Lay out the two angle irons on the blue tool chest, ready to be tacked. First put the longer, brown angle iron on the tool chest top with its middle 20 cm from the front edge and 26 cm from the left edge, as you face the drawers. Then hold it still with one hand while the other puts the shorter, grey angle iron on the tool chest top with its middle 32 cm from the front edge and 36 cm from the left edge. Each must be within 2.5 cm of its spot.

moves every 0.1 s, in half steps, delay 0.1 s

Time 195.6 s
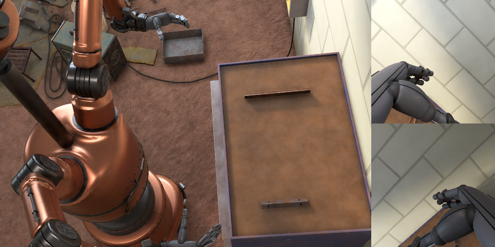C562 R474815337544489589590503456080t513490603i518589604m503590605r489590602e395756307 L453807496557487419418502443081t513510603i518411604m503411605r489410602e401742504

hold
Rm500499500
Ri498500500m500484499r500491501
Ri496500500m500463488r500464495
Ri496500500m501453468r502447472
Ri497500500m502466463r502458456
Rr502482464
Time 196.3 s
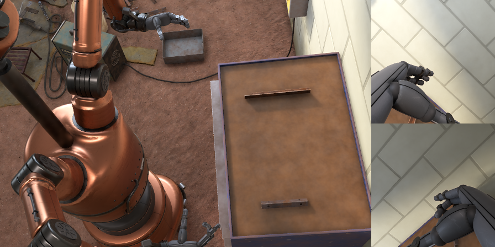C562 R474815337544489589590503456064t513490603i514589604m504544584r490542586e395756307 L453807496557487419418502443081t513510603i518411604m503411605r489410602e401742504

Rr501497483
Rm500499494r500499494
Rt500501500i500499500m500500496r500500496 Lt500499500i500501500m500501500r500501500
R505502503498502502500t500508501i500491500 L508502499506502497500t500489501i500512501m500512500r500512500
R511504507495506507500t500512496i500486493 L521504495515508492500t500488501i500514501r500512500
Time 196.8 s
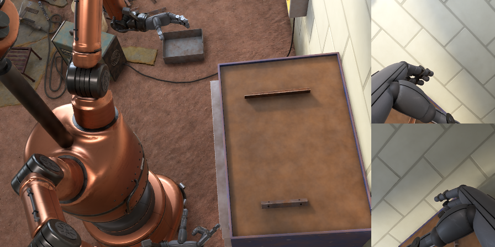C562 R474815337544489589590504456059t513491603i513587604m505537563r491533557e395756307 L453807496557487419418502443081t513509604i518413605m503411605r489411602e401742504

R516506512492510513500t500514490i500485487r500500499 L535508491524512486500t500486500i500513500m500512500r500511500
R520508515488512518500t500512487i500489488 L547512489532516481500t500488500i500511500m500512500r500512500
R527510518487514520500t500511490i500496494 L557514486537520477500t500488500i500512500m500512500r500512500
R531512520485516522500t500504495i500497498 L562514483543522476500t500487500i500512500m500512500r500512500
R535516521481518525500t500503498i500497499 L566514480547522473500t500498500i500501500m500503500r500507500
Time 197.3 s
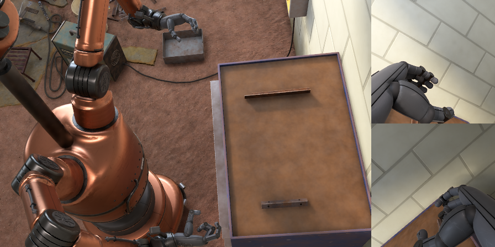C562 R480818340554505584583512446029t513511592i513568592m505537563r491534556e396751312 L465811492543503410414530460043t513489604i518434605m503432605r489432602e406747507

R538516523480518527500t500502499i500498499 L566514480547522473500t501488498i500506499m500503499r500506500
R538516525482520529500t500507499i500495499m500500498r500500499 L566516480545522473500t500497500i500504500m500505500r500505500
R540514527482522529500t500503500i500497500m500500499 L566516480545522473500t500497500m500505500
R540516527480522527500t501505499i501494499m500500498r500500498 L566514480547522473500i500500501m500502500
R540516525480520527500t500497501i499502501m500500501r500500501 L566514480547522473500t501485497i500509498m500503499
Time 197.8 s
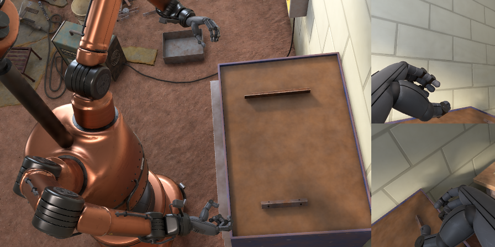C562 R491823346563534570567520429021t513516590i514563591m505537561r491534555e400743324 L483816487528534410422562499028t513481604i518441605m503440605r490441602e416754508

R540516523480520529500i499503501 L564514479547522473500t499500500i500501500m500501500
R542516524480522529500 L563514477547522473500t500491498i500506498m500504499
R542516526480522529500t500499500 L564514479547522473500t499506502i500496501m500500501
R542516526482522529500i500501500 L564516479545522473500t500505501
R542516524482522527500 L564514479545522473500
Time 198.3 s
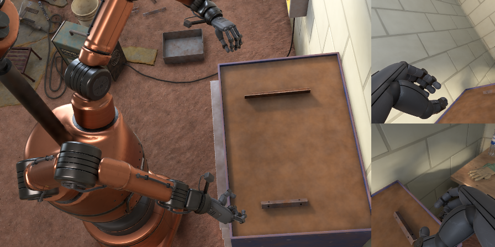C562 R502829353561562549547522414025t513513591i513565592m505537562r491534556e411739350 L501822481523564427444570544020t513476604i518444605m503442605r490441602e427758505

R544514524480522527500 L564514479547522473500
R544510526480522527500 L563516477547522473500
R547506530479522525500e526614668 L561516477547522473500
R544510528481520525500e526620611 L561516477547522473500
R540514523483520525500 L561516475547522473500
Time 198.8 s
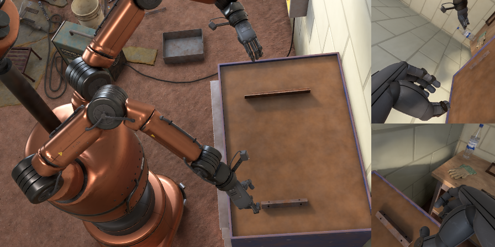C562 R514834360549583525524515404025t513514591i513566592m505537562r491534556e420756396 L518827476530584454474553581026t513480604i518442606m503441606r490441602e438762499

R535516519483518523500 L559516473545520473500
R531514518485516520500 L557514476543520476500
R527512516488514518500 L550514481537518478500
R524512515490512516500 L542512484532516481500
R520510511492510513500 L535510487526512484500
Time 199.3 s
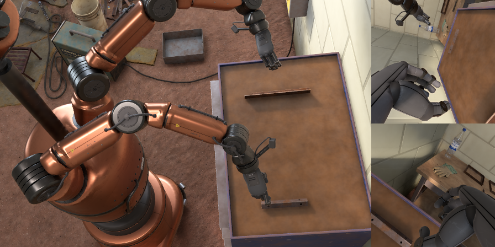C562 R523838364534594507507504400025t513514591i513566592m505537562r491534556e428781402 L534832471543588481501521598026t513480604i518442606m503441606r490441602e448766490

R516506510493508511500 L527506488520510487500
R509502507495504507500 L515504492513506492500
L506502497506502497500
R500498502
hold
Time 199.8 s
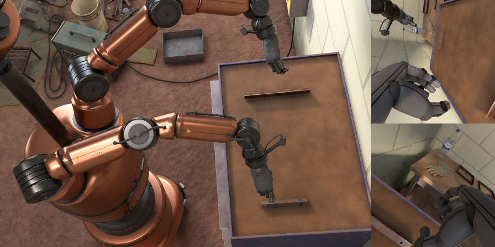C562 R525839366527596500502500400025t513514591i513566592m505537562r491534556e434790392 L540834469549586490508507599026t513480604i518442606m503441606r490441602e452768485

hold
R500500500
hold
L498498500
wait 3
R500502500 L498502498
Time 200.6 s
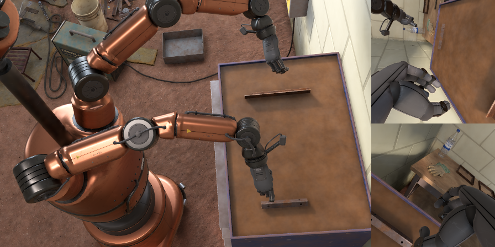C562 R525840366528596501502500400025t513514591i513566592m505537562r491534556e434790392 L540834469549586490508507599026t513480604i518442606m503441606r490441602e452767485

R498514500e500516500 L498514500e500512500
R498530500e500530500 L500528500e500530500
R500542500e500542500 L500542500e500542500
R500548500e500546500 L500550500e500544502
R500546498e500544500 L498546500e500542500
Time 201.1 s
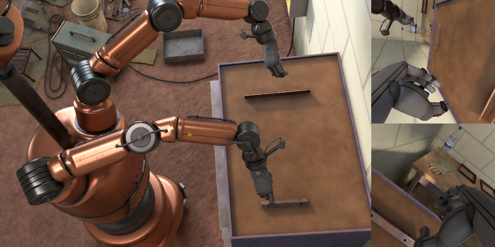C562 R526847366528596501502500400025t513514591i513566592m505537562r491534556e434796392 L540841469549586490508507599026t513480604i518442606m503441606r490441602e452773485

R500540500e500540500 L498538500e500540500
R498536500e500538500 L500536498e500538500
R498534500e500536500 L500534498e500536500
R500534500e500536500 L500534500e500536500
R500536500e500536500 L498536500e500536500
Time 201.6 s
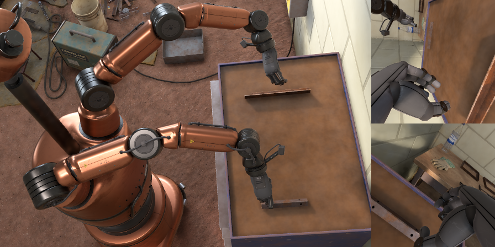C562 R525858366528596501502500400025t513514591i513566592m505537562r491534556e434808392 L539853469549586490508507599026t513480604i518442606m503441606r490441602e452784485

R498538498e500536500 L498536500e500538500
R498540498e500540500 L500540500e500542500
R500538500e500542500 L500538500e500540500
R500530500e500536498 L500530500e498534498
R498516500e500524498 L498516500e498524498
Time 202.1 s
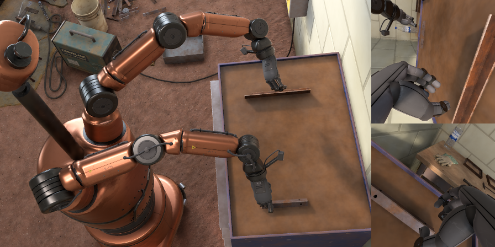C562 R526869366528596501502500400025t513514591i513566592m505537562r491534556e434818392 L540863469549586490508507599026t513480604i518442606m503441606r490441602e452795485

hold
hold
hold
hold
hold
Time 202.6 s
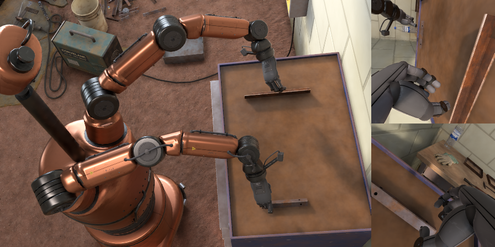C562 R525870366528596501502500400025t513514591i513566592m505537562r491534556e434821392 L539864469549586490508507599026t513480604i518442606m503441606r490441602e451798485

L497514496
L493528495500498500500
R500500500 L493536495
L495538497
L495536497
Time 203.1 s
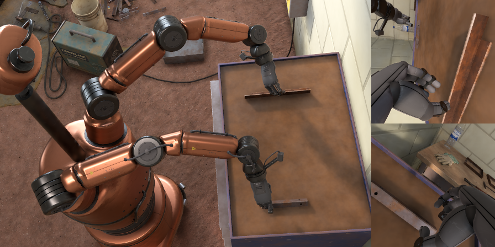C562 R525870366528596501502500400025t513514591i513566592m505537562r491534556e434821392 L538871468549586490507507599026t513480604i518442606m503441606r490441602e452799486

L498530498
L498522500
L500516500
L500508500
hold
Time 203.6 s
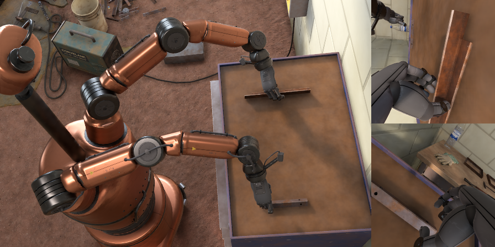C562 R525870366528596501502500400025t513514591i513566592m505537562r491534556e434821392 L538877467549586490507507599026t513480604i518442606m503441606r490441602e453803487

hold
Lt500495500i500506500m500506500r500505500
hold
Lt500499500i500507500m500506500r500505500
Lt500502500i500507500m500506500r500505500
Lt500502500i500507500m500506500r500505500
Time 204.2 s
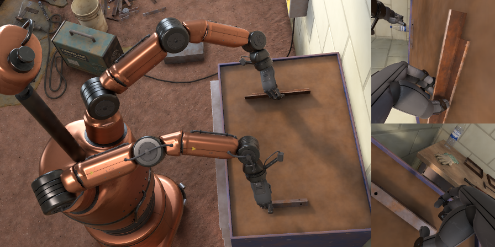C562 R525870366528596501502500400025t513514591i513566592m505537562r491534556e434821392 L538877468549586490507507599017t513477605i518449606m503448606r490446602e453803487

Li500507499m500506499r500506500
Li500504499m500506499r500506500
Lt500498500m500502500r500508500
Lt501490498i500504498m500501499r500507500
Lt502484496i499508497m500502498
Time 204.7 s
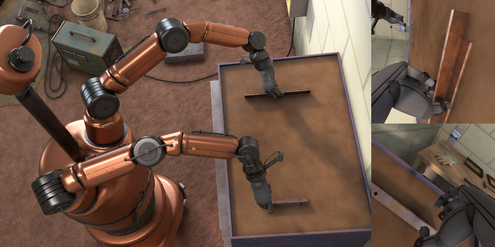C562 R525870366528596501502500400025t513514591i513566592m505537562r491534556e434821392 L538877468549586490507507599012t512480605i518455606m503455606r489456603e453803487

Lt502480494i499510496m500504497r501504498
Lm500504498r501505498
Li499508497m500503499
Li499509497r500501499
Li499510497m500503500r500501499
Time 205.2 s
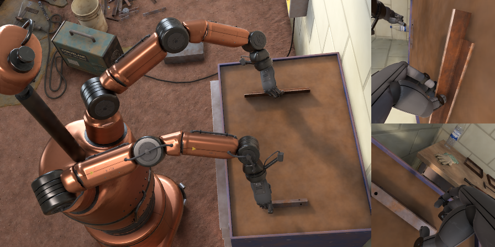C562 R525870366528596501502500400025t513514591i513566592m505537562r491534556e434821392 L538877468549586490507507599000t513470603i517459604m503458603r490461602e453803487

L500498498t501488496i500510496
L500482498i500511495m501503499
L499466496t501486496m501504499
L499458480
L497462462
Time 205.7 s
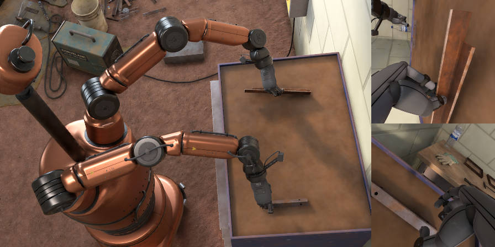C562 R525870366528596501502500400025t513514591i513566592m505537562r491534556e434821392 L538873467549586490507507599000t513470604i517460605m504458605r490461601e452801486

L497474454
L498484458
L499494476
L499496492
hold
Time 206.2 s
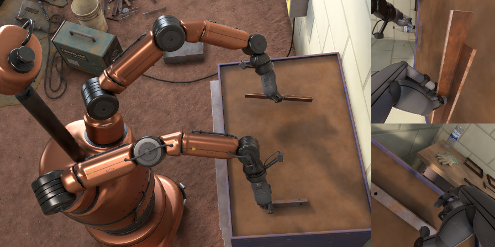C562 R525870366528596501502500400025t513514591i513566592m505537562r491534556e434821392 L538868458549586490507507599000t513470604i517460605m504459605r490461601e451795483

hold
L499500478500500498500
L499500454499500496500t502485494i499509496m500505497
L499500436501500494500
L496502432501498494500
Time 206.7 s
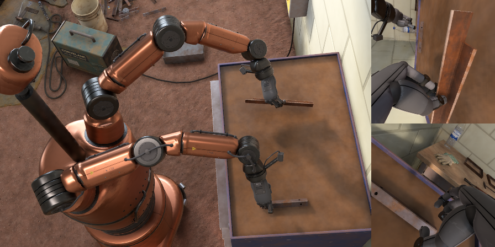C562 R525870366528596501502500400025t513514591i513566592m505537562r491534556e434821392 L538869451551585490507507599000t513470604i517460605m504459605r490461601e451794482

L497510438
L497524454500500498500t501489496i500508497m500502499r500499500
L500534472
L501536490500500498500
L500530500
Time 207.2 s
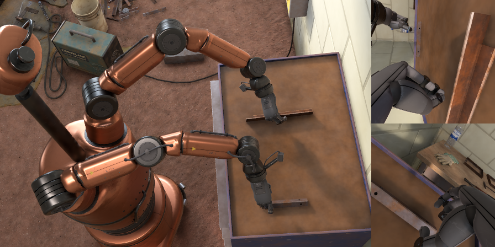C562 R525870366528596501502500400025t513514591i513566592m505537562r491534556e434821392 L538874438554584490507507600000t513466603i516459605m504462603r490461601e453795479

L498520500t502489496
L498510500
hold
Lt501498499i501503499m500499501r500499501
L500500500t500502500i501500500m500498501r500498501
L500492500t500504500i501498500m500496501r500496501
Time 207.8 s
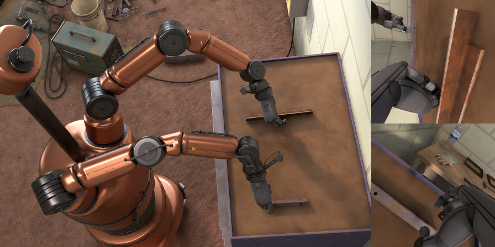C562 R525870366528596501502500400025t513514591i513566592m505537562r491534556e434821392 L538878438554583490507507600000t512466603i516459605m504461603r490460601e454798480

L498480500t500508501i501491502m500490502r500492501
L498468500t500511501i501484502m500484501r500484501
L498462502t500510501i501482501m500485500r500488500
L500468512500498500500i500485500r500492499
L501478524500496502500i500490499r500495499
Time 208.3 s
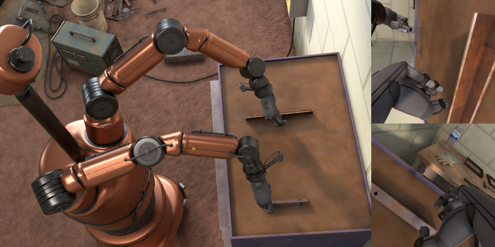C562 R525870366528596501502500400025t513514591i513566592m505537562r491534556e434821392 L538872438554584490507507600018t512478604i518448608m504446605r490446603e452794479

L502496530t500501500i500497498
L502510528500498502500
L501522518i500502499
L501528508
L500528500
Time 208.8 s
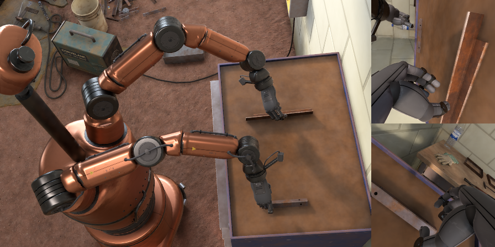C562 R525870366528596501502500400025t513514591i513566592m505537562r491534556e434821392 L538872445553585492504507600027t512481604i518441605m504442605r490441602e452794481

L500522498
L498512498
L500504500
hold
hold
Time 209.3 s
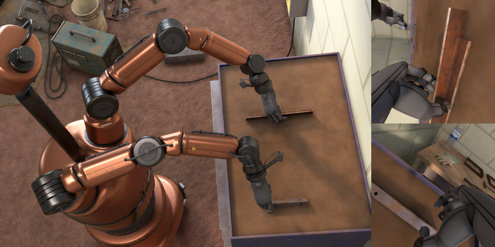C562 R525870366528596501502500400025t513514591i513566592m505537562r491534556e434821392 L538877445553584492504507600027t512481604i518442605m504442605r490441602e453798482

Li500501500
L498498500t500496500i500505500m500504500r500504500
hold
Lt500501500i500505500m500504500r500504500
Li500505500m500504500r500504500
Li500505500m500504500r500504500
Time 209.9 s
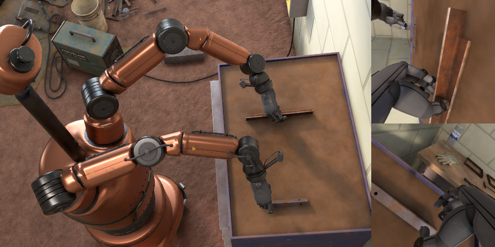C562 R525870366528596501502500400025t513514591i513566592m505537562r491534556e434821392 L538877445553584492504507600020t512478604i518447605m504445605r490445602e453797482

Li500505500m500504500r500504500
Li500505500m500504500r500504500
Li500505500m500504500r500504500
Li500506500m500505500r500504500
Lm500505500r500504500
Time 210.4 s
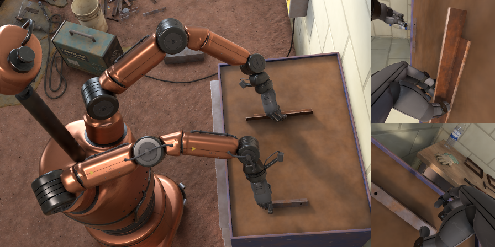C562 R525870366528596501502500400025t513514591i513566592m505537562r491534556e434821392 L538877445553584492504507600016t512481604i518454606m504452605r490451602e453797482

Li500501499m500505500r500504500
Lt501496500i500503499m500499500r500508500
Lt501489498i499506498m500501499r500505500
Lt502482496i499510496m500503498r500501500
Lt502481494i499512495m500505498r500503500
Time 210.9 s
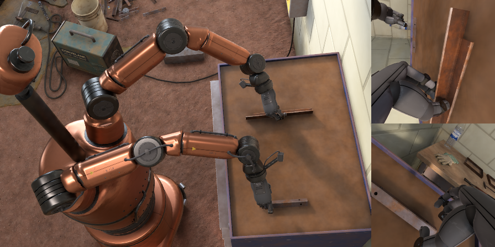C562 R525870366528596501502500400025t513514591i513566592m505537562r491534556e434821392 L538877445553584492504507600008t513477604i518459605m504456605r490459602e453797482

hold
Lt501486495i499513494m500504499
hold
Lt502485495i500513494m500504499r501503499
hold
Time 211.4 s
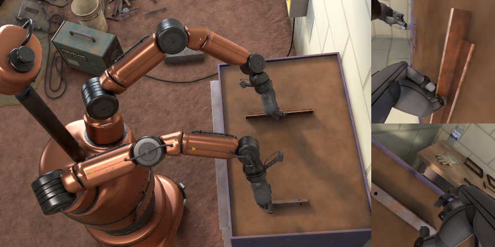C562 R525870366528596501502500400025t513514591i513566592m505537562r491534556e434821392 L538877445553584492504507600000t513472603i517461604m503460604r489462602e453798482

Lt501484494i498511494
L499498492
L499496480
L498496472
L498498470
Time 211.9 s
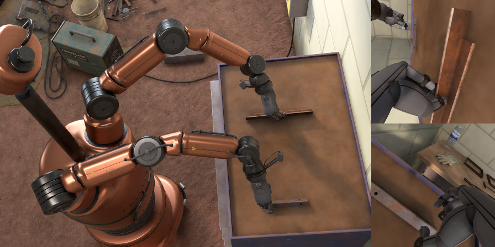C562 R525870366528596501502500400025t513514591i513566592m505537562r491534556e434821392 L538877443553585492504507600000t513472603i517461604m503461604r490463602e453797481

L498500474
L497502480
L496502486
hold
hold
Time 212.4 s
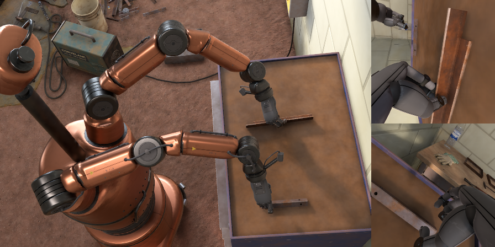C562 R525870366528596501502500400025t513514591i513566592m505537562r491534556e434821392 L538877437553584492504507600000t513471603i517461604m503461604r490463602e454797479

hold
L500500500t501489496i499509496r500500499
L500498500t500497499i500503499m500501500r500500499
Lt500501500i500499500m500499500r500499500
L500496500t500503500i501497500m500496500r500497501
L490498499t500505500i500493500m499492500r500493501
L478498499t500507501i500486500m500487501r500486501
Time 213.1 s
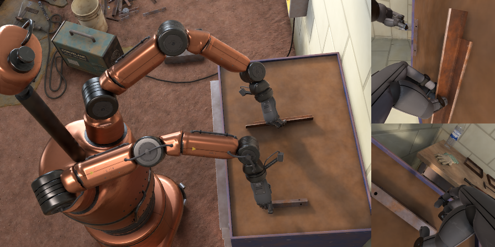C562 R525870366528596501502500400025t513514591i513566592m505537562r491534556e434821392 L538877437553585492504507600002t513474603i517459605m503459604r490462602e454796479

L464500499t500504501i500489501
L455500496t500499501r500492500
L451500497500500498500t500496500m501498500r500495500
L453500497t500496500
L459500496t500498500
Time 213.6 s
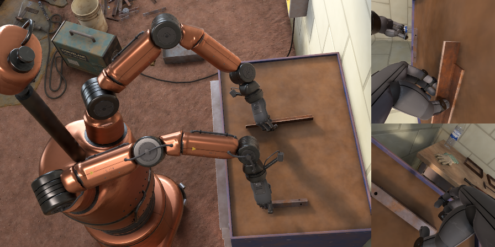C562 R525870366528596501502500400025t513514591i513566592m505537562r491534556e434821392 L528877436554584492504507600018t513477604i517447605m503447605r490448602e449792484

L467500497
L482500499500500500500
hold
hold
R501516494500498500500 Lt500496500i500505500m500504500r499506500
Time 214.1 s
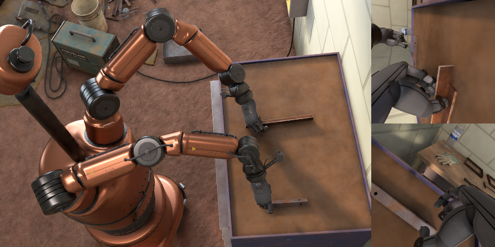C562 R525870366528596501502500400025t513514591i513566592m505537562r491534556e434821392 L521877436554584492504507600016t512475604i517447605m503446605r490446602e445790488

R503534490
R501542492 Lt500496500i500506500m500504500r500506500
R500538498 Lt500496500i500506500m500505500r500506500
R500530500 Lt500496500i500506500r500506500
R500522500 Lt500496500i500505499m500505500
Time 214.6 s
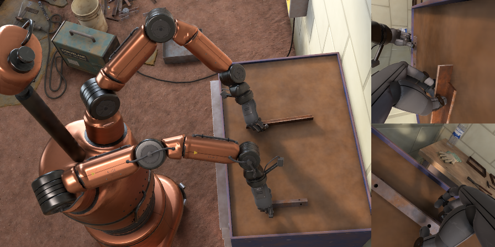C562 R526878365528596501503500400025t513514591i513566592m505537562r491534556e435825392 L522877436554584492504507600006t512471604i517453606m503452605r489453603e445790487

Lt500495500m500505500
R500510498 Lt501497499i500503499m500500499r500504499
Lt501493497i500506498m500499499
Lt501489495i500508497m500501498
Rt500499501 Lt501489496
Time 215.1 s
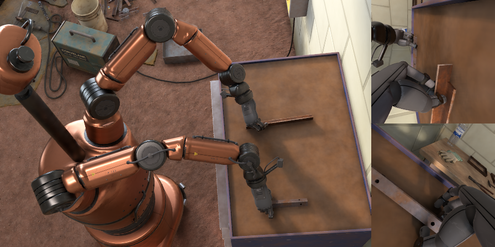C562 R526880365528596501503500400025t513514590i513566591m505537562r491534556e435826391 L521877436554584492504507600000t512468605i518456606m503455605r489460602e445790487

L500502498i499508497
L500508498r501501500
L500514500m500501500
Rt499499501 L500514500
R500510500
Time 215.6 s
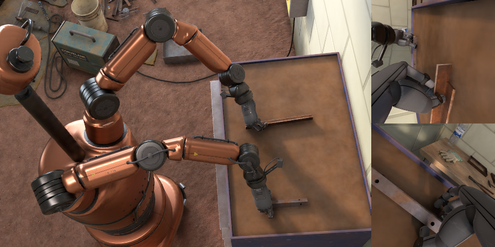C562 R526880365528596501503500400025t514514590i513565591m505537562r491534555e435826391 L521877436555583492504507600000t512467604i518456606m503456604r490460602e445790488

Ri499500501
hold
Rt499504501i500495501
Rt500504500i501495500
Ri501495500 Lr500502499
Ri501495500
Rt500502500i500495500
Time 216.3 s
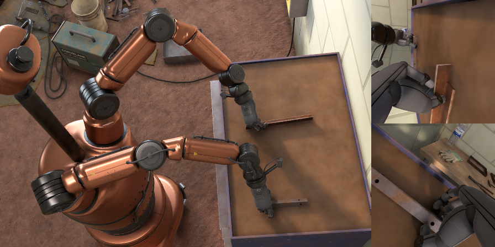C562 R526880365528596501503500400020t514516590i514561591m505537562r491534555e435826391 L521877436555583492504507600000t512468604i517457606m503456604r490460602e445790488

Rt500502500i500495500
Rt500504500i500495500
Rt500504501i501495501
Rt500504501i501496501
Rt500504500i501495500
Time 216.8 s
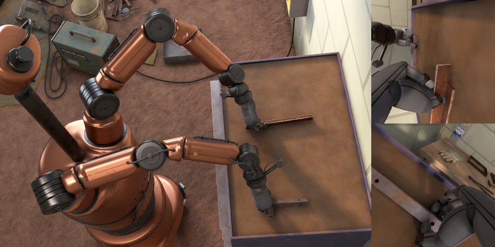C562 R526880365528596501503500400013t514519590i515554591m505537562r492534555e435827391 L521877436555583492504507600000t512468604i517457606m503456604r489460602e445790488

Rt499501500i500498499
Rt499503499i500496498m500500498r500500498 Lt503490496
Rt500504498i501495497m500500497
R502510498t500505498i501494497r500500497
Ri501493497m500500497
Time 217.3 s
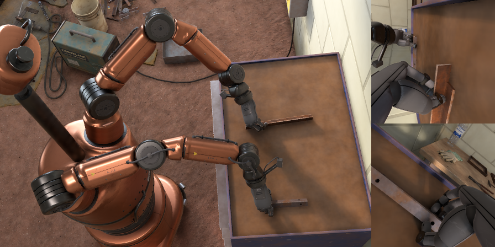C562 R526880365528596501503500400012t515521590i515554592m505537561r492534554e435826391 L521877436555583492504507600000t512468604i517457606m503456604r489460602e445790488

hold
Rm500500497r500500498
R502508498500500500500
R502502498499500496500
R502494498501500492500m500500498r500500498
R502478498500500486500
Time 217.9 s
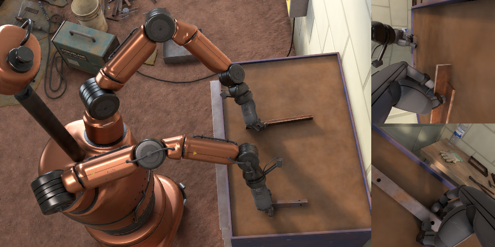C562 R526880365529596501504500400011t515522591i515554592m505537556r492534551e434826393 L521877436555583492504507600000t512468604i517457606m503456604r489461602e445790488

R502464502501500480500t499502498i501495498m500500498r500501498
R504456516501494476500t499500499i501496499
R513454533501486476500t499501498i501495498r500501499
R522468557501478482500t500502498r500501500
R531484576503470490500t500504498i501494497r500501500
